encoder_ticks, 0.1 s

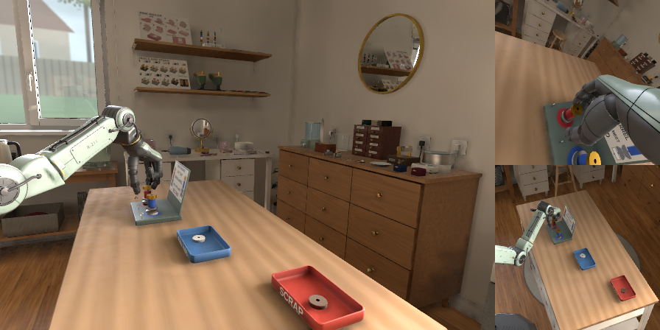R joints -64 33 86 5 -82 -7, 350 637 88, 0 1 -100, 32 95 1, 54, tips 20 21 149, 32 94 150, 8 93 150, -13 49 80. Torso joints 591. Base. Camera 698 -331 345, 0 98 -18, 100 0 2
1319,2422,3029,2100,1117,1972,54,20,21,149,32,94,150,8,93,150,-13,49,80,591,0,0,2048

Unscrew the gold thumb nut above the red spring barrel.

1314,2444,2988,2098,1131,1973,45,20,21,149,30,81,148,8,89,150,-13,49,80,591,0,0,2048
